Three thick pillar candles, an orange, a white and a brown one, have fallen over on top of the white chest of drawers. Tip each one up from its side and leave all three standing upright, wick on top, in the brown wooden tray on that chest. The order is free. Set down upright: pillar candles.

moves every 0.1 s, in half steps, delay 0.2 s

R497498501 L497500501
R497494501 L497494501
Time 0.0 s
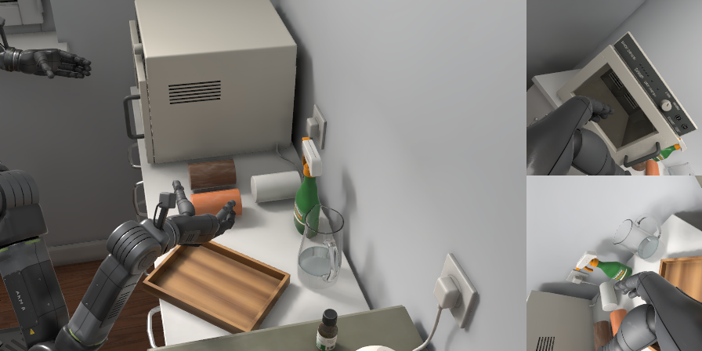C538 R477700488502508600591541495096t515488623i521606624m504606625r487607622l472604602e412753428 L379703617579508439440486421096t515512623i521394624m504394625r487393622l472396602e286756594

R497482501e499484497 L498480499e490478503
R496466499501500498500e496470494 L498466499501500498500e483458500
R496454499e497458492 L496454499e482444497
R496448499e502452490 L496448500e487442499
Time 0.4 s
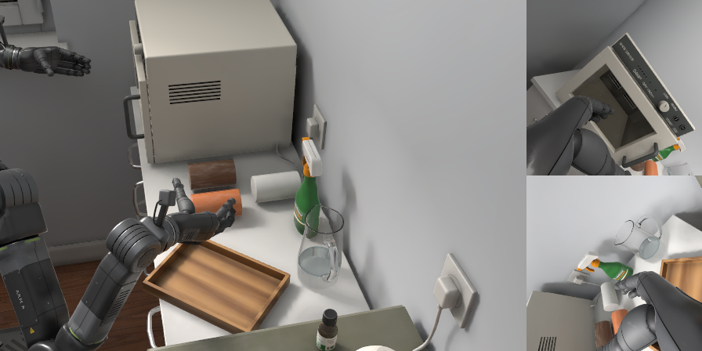C538 R477697488502507600591541495096t515488623i521606624m504606625r487607622l472604602e412749427 L379698616579508439440486421096t515512623i521394624m504394625r487393622l472396602e284751594

R498444499e506448490 L497444501e491438501
R499452502e503454493 L499454502e491444496
R499458504e498456495 L499460502e491450494
R499460504e498458495 L499462504e492452493
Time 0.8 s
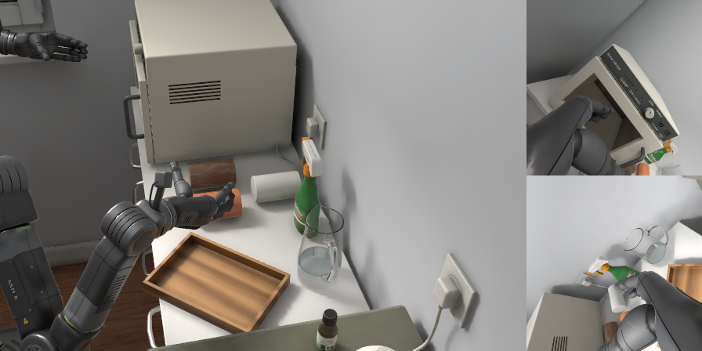C538 R477686488502507600591541495096t515488623i521606624m504606625r487607622l472604602e413739425 L379687616579507439440486421096t515512623i521394624m504394625r487393622l472396602e282738594

R499456502e500456494 L499458504e493450495
R499456502e500456494 L499460504e493450495
R499458504e500456494 L499462504e493452495
R499460504e498458495 L499464502e496454494
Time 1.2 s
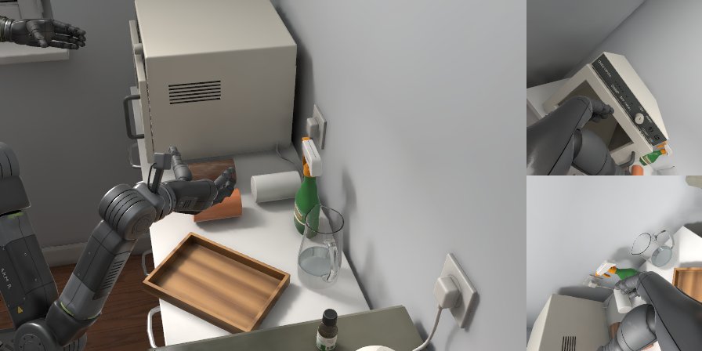C538 R477678488502507600591541495096t515488623i521606624m504606625r487607622l472604602e412732424 L379679616579507439440486421096t515512623i521394624m504394625r487393622l472396602e281730593

R499462504e500458496 L499464502e496454494
R501460503e500458496 L499464504e495454496
R501464503499500502500e497460497 L499466504e493456495
R499474504e490466498 L499474504499500502500e492460493
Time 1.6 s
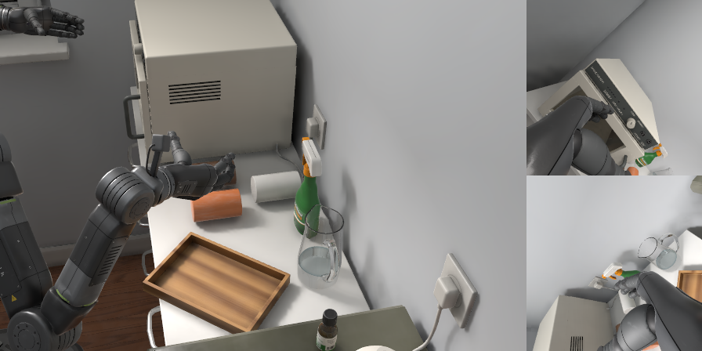C538 R477669488502507600591541495096t515488623i521606624m504606625r487607622l472604602e412720423 L379671616579507439440486421096t515512623i521394624m504394625r487393622l472396602e279718592

R499488504e490482498 Le493478495
hold
hold
hold
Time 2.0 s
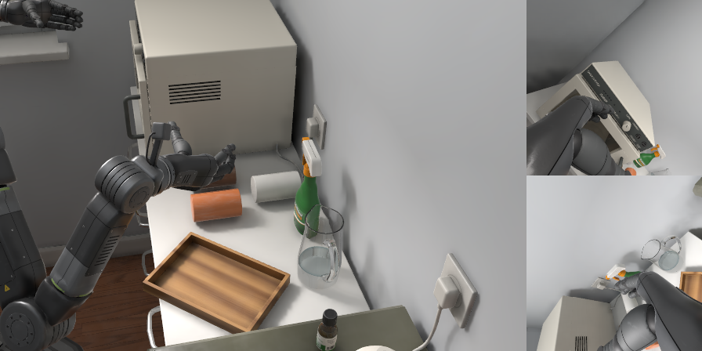C538 R477666488502507600591542495096t515488623i521606624m504606625r487607622l472604602e410716422 L379668616578508439440485421096t515512623i521394624m504394625r487393622l472396602e278713591

hold
L499498502
hold
R500498504501502503500
R501500507503502508500
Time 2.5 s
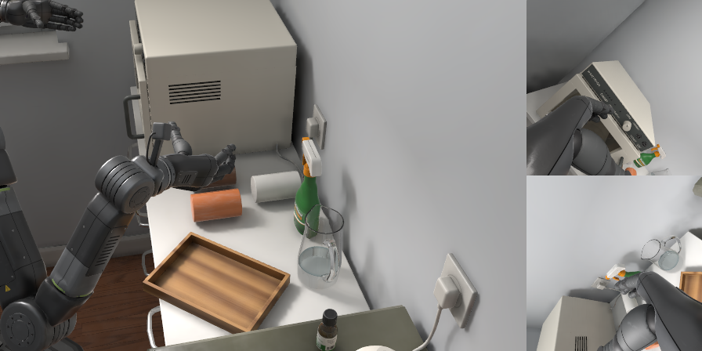C538 R477665488502507600591541495096t515488623i521606624m504606625r487607622l472604602e411716422 L379668616578508439440486421096t515512623i521394624m504394625r487393622l472396602e278712591

R505502509508502512500
R509502510511504515500
R510504513513506520500
R511506515516508526500
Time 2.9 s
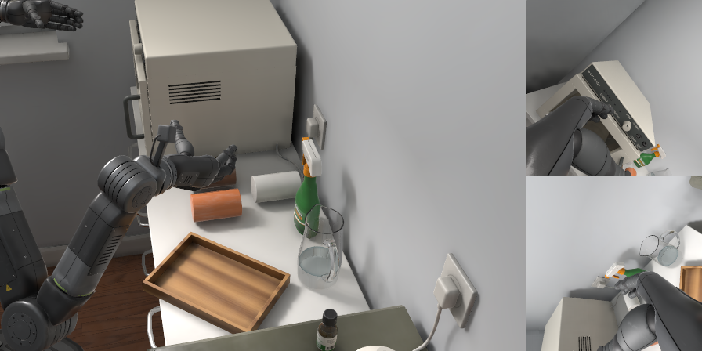C538 R478666489503503600588548496096t515488623i521606624m504606625r487607622l472604602e411716423 L379668616578508439440486421096t515512623i521394624m504394625r487393622l472396602e278712591

R512508518518508531500
R514510519519510533500
R518512520522512537500
R519514523522512541500
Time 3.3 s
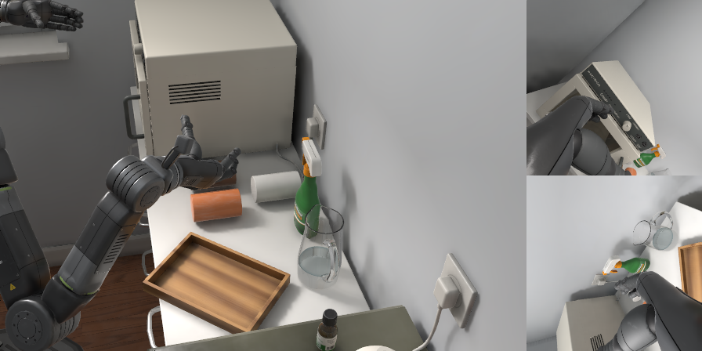C538 R482668493511490599574567499096t515488623i521606624m504606625r487607622l472604602e413717425 L379668616578508439440486421096t515512623i521394624m504394625r487393622l472396602e278712591

R520518525525514546500e509500506
R519522527526516547500e507500505
R519526527528516550500
R519528527526518553500
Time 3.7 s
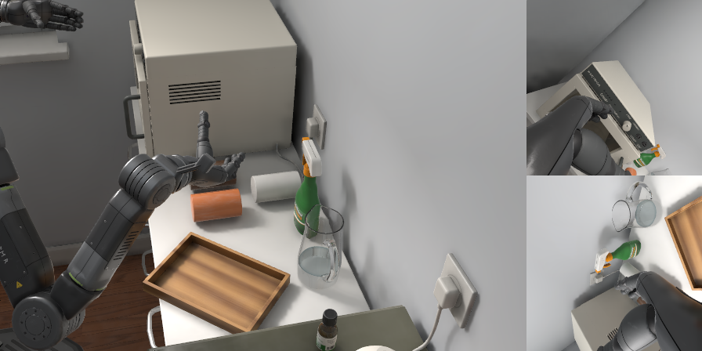C538 R487672497526478594548587507096t515488623i521606624m504606625r487607622l472604602e414717426 L379668616578508439440486421096t515512623i521394624m504394625r487393622l472396602e278713591

R520532530526520558500e511500511
R517534533526520558500e511500511
R515538534526520558500e510502513
R512542535527522562500e510502513
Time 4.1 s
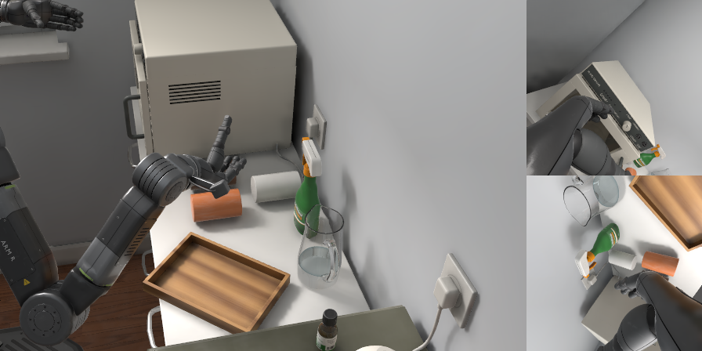C538 R493679503549475584511597522096t515488623i521606624m504606625r487607622l472604602e416718429 L379668616578508439440486421096t515512623i521394624m504394625r487393622l472396602e278712591

R510544534527524562500e510500513
R507546535525526562500e512502513
R503548536524526563500e512502513
R499548536522526563500e512500513
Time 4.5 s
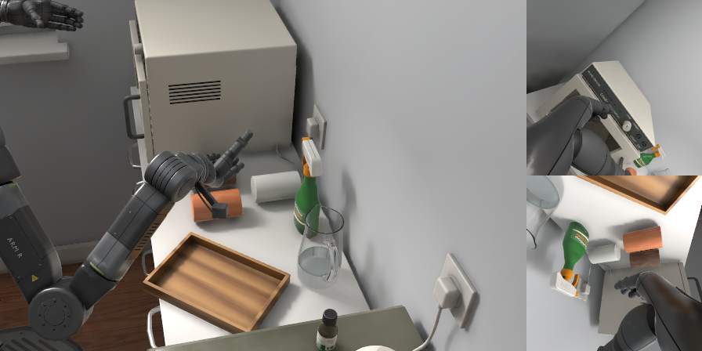C538 R496688509569485571478589540096t515488623i521606624m504606625r487607622l472604602e418718431 L379668617578508439440486421096t515512623i521394624m504394625r487393622l472396602e278712591

R496548537522526563500e511500515
R492548536521526560500e509500514
R489546534519526559500e510500513
R484544535518526557500e510500513
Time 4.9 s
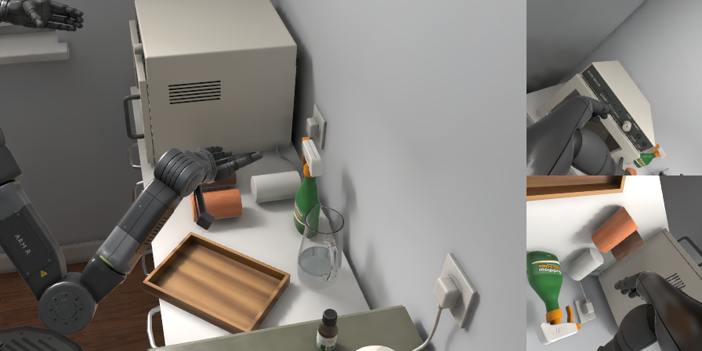C538 R497700516583510555452563560096t515488623i521606624m504606625r487607622l472604602e420718435 L379668617578508439440486421096t515512623i521394624m504394625r487393622l472396602e278712591

R482544534515526553500e508500512
R481542531513526553500e510500513
R479538530514526551500e508500512
R480534529511526548500e509500510
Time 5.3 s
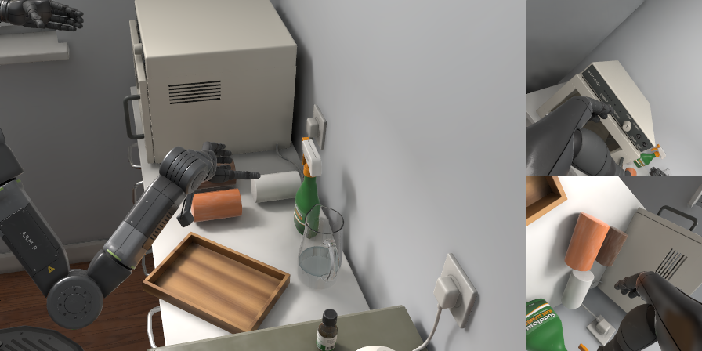C538 R493712524581542540446529579096t515488623i521606624m504606625r487607622l472604602e423719438 L379668617578508439440485421096t515512623i521394624m504394625r487393622l472396602e278713591

R480532529510524545500e509498510
R479532526510522540500e505500509
R480526524509522538500e503500508
R480522522508520533500e503500508
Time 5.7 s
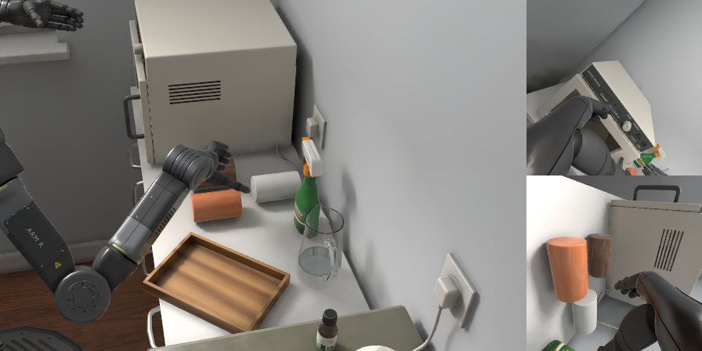C538 R489721529570565531456505589096t515488623i521606624m504606625r487607622l472604602e425718440 L379668617578508439440485421096t515512623i521394624m504394625r487393622l472396602e278712591

R482520519508518529500e504500506
R483518517507516526500e504500506
R485514516504514523500e504500506
R489510513503510519500e504498506
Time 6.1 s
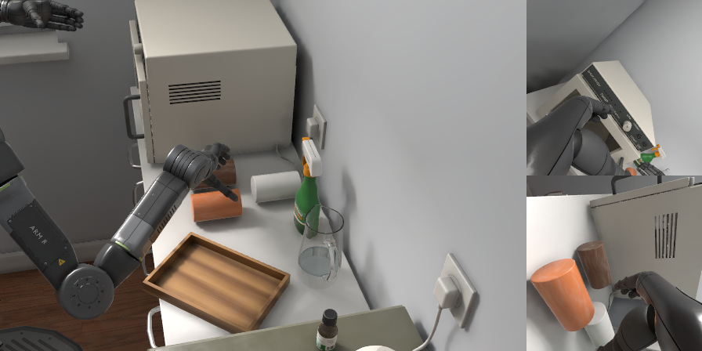C538 R485727533557578526469492595096t515488623i521606624m504606625r487607622l472604602e425718442 L379668617578508439440485421096t515512623i521394624m504394625r487393622l472396602e278713591

R490508509503508514500e501500503
R491504505503506510500e502500501
R494502504500504504500
R497500501499502502500
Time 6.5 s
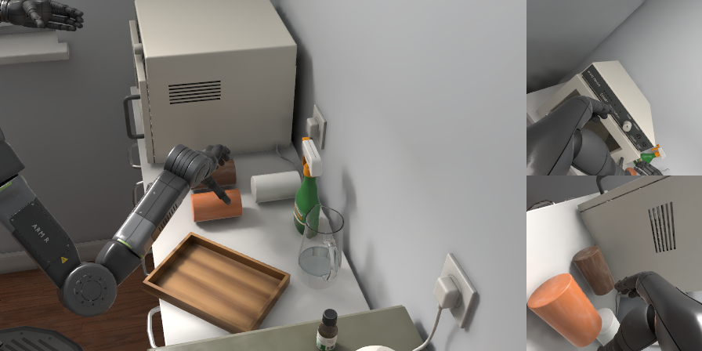C538 R483729535549584524477486596096t515488623i521606624m504606625r487607622l472604602e426718443 L379668617578508439440485421096t515512623i521394624m504394625r487393622l472396602e278713591

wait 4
R497496501
hold
R496496500
hold
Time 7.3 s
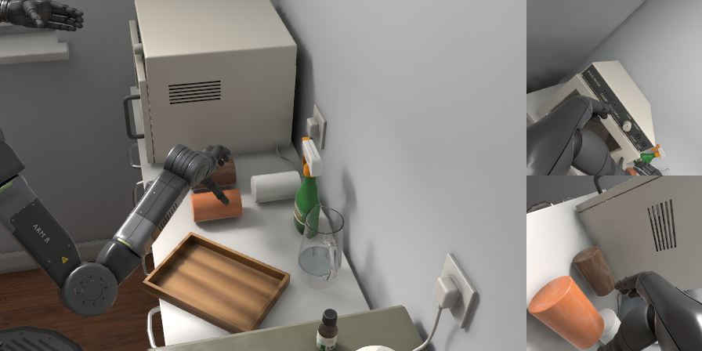C538 R483729536549584523478486597096t515488623i521606624m504606625r487607622l472604602e426718443 L379668617578508439440485421096t515512623i521394624m504394625r487393622l472396602e278713591

hold
R500506500t500501500i500499500m500499500r500499500l500499500
R504516500t500505501i500495501m500495500r500495500l500497502
R506530500i500494501
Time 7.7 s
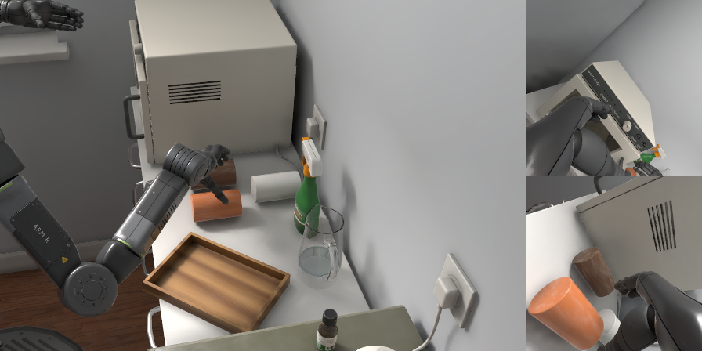C538 R482729536549584523478486597096t515488623i521606624m504606625r487607622l472604602e426718443 L379668617578508439440485421096t515512623i521394624m504394625r487393622l472396602e278713591

R508542501502498501500t500505501i500495501m500495500r500495500
R508548501t500504501m500499500r500497500l500497502
R508544501t500509501i500497500m500499500
R506538502501500498500t500501500i500501500r500499500
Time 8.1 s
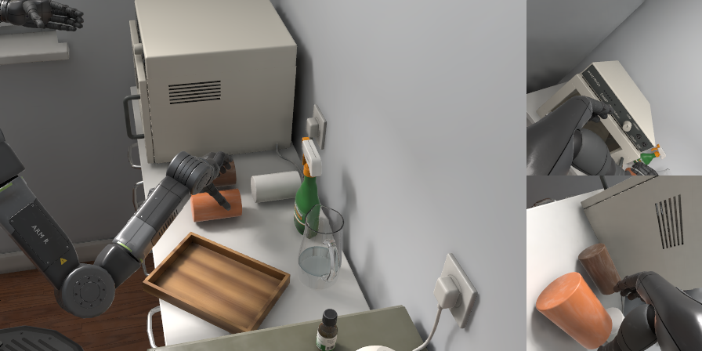C538 R484736536548584524477486596092t515493624i521599625m504601625r488601622l472602604e424720443 L379668617578508439440485421096t515512623i521394624m504394625r487393622l472396602e278713591

R503532503t500504500i500498500m500498500r500496500l501497501
R501524503t500499499r500498500l501500500
R501514503i500501500m500499500r500497500l500498501
Rt500504500i500498500m500498500r500499500
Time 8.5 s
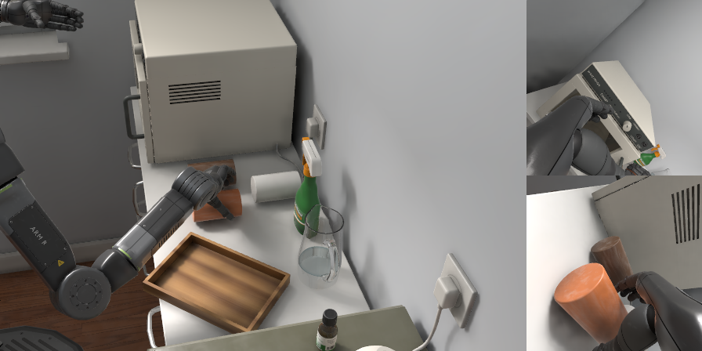C538 R486745536549584524477486596085t515499625i521597626m504600625r488597622l472598606e422723444 L379668617578508439440485421096t515512623i521394624m504394625r487393622l472396602e278713591

Rt500499500i500499500m500498500l500501500
Rt500502501i500499500m500499500l500499500
R498498499t500508500i500499500m500498500r500496500l500496502
Rt500504500i500497500m500495500r500495500
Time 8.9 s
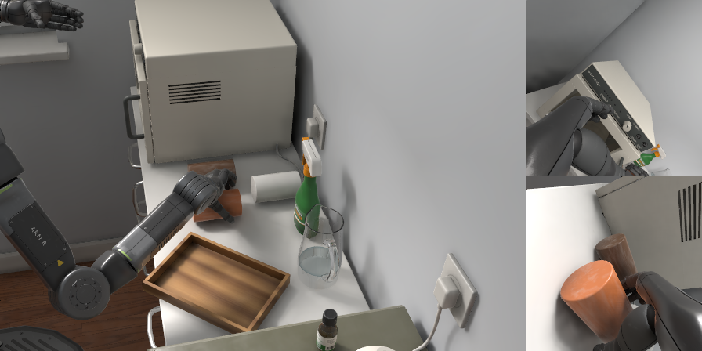C538 R486747536549584524477486596082t515500624i521595626m504598625r488596622l472598606e421723445 L379668617578508439440485421096t515512623i521394624m504394625r487393622l472396602e278713591

Rt500502500r500495500l500495502
Rt500503500i500497500m500495500r500495500
Rt500503500i500497500m500495500r500495500l500495501
Ri500497500m500495500r500495500l500496500
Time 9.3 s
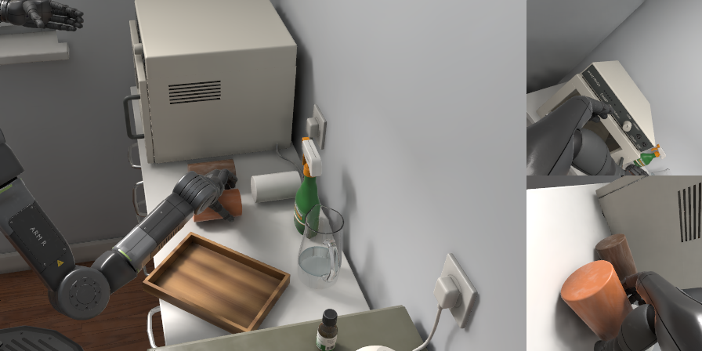C538 R486747536549584524477486596074t515504625i521593626m504593625r488591622l472591609e421723445 L379668617578508439440485421096t515512623i521394624m504394625r487393622l472396602e278713591

Rt500503500i500497500m500495500r500495500l500496500
Ri500497500m500495500r500495500l500496500
Rt500498500i500497500m499500500r499500500l500495500
Ri500497500m500501500r500501500l500496500
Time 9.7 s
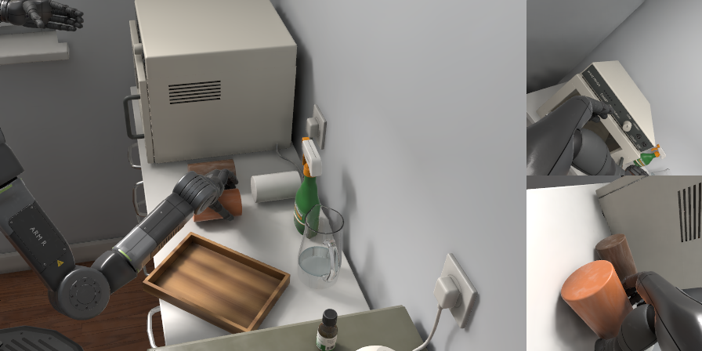C538 R486747536549584524477486596067t515507625i521590626m504588625r488586622l472586609e421723445 L379668617578508439440485421096t515512623i521394624m504394625r487393622l472396602e278713591

Ri500497500l500496500
Rt500499500i500497500l500496500
Ri500496500l500496500
Rt500499500i500501500l500496500
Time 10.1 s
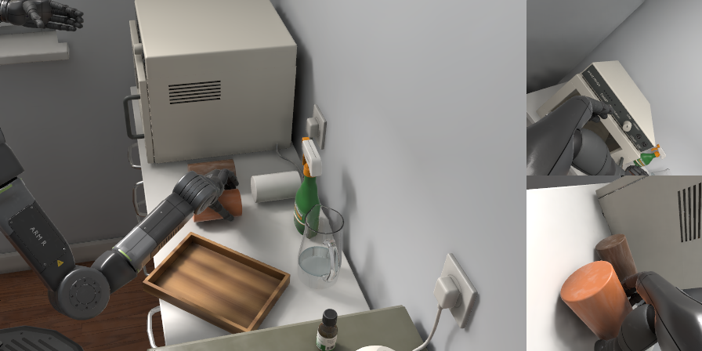C538 R486747536549584524477486596066t515506625i521586626m504588625r488585622l472579609e421723445 L379668617578508439440485421096t515512623i521394624m504394625r487393622l472396602e278713591

Rt500504500i500499500m500499500r500499500l500507500
Rt500509500i500497500m500497500
hold
Rt500508500i500495500m500497500r500499500l500501500
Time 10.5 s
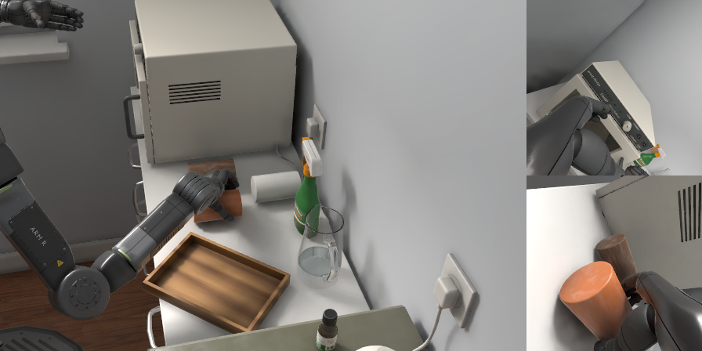C538 R486747536549584524477486596066t515506625i521585626m504588625r488585622l472580610e421723445 L379668617578508439440485421096t515512623i521394624m504394625r487393622l472396602e278713591

Rl500499500
Rt500508500i500495500m500497500l500498500
Rr500499500
R496494500
R494486500500498500500
R488476497500496500500
R481464494499494497500
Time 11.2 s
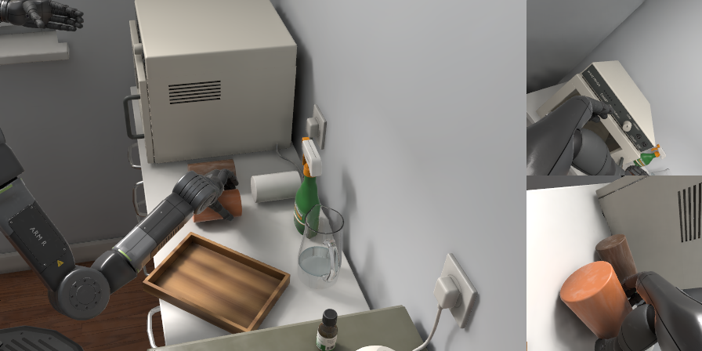C538 R485746536549584524476486596062t516508625i521584626m504586626r488584622l472582609e421723444 L379668617578508439440485421096t515512623i521394624m504394625r487393622l472396602e278713591

R471456493497492497500
R461450489499492493500
R455454489499492487500
R449462488501494481500
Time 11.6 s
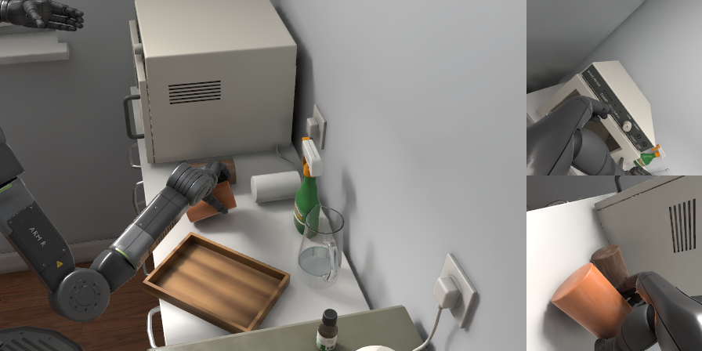C538 R480738535550583526471487595063t516507625i521584626m504585625r488584622l472582609e422721440 L379668617578508438440485421096t515512623i521394624m504394625r487393622l472396602e278713591

R447472487503496477500
R447482487503496471500
R449490488504496467500e441512466
R451496489504498467500e433514469
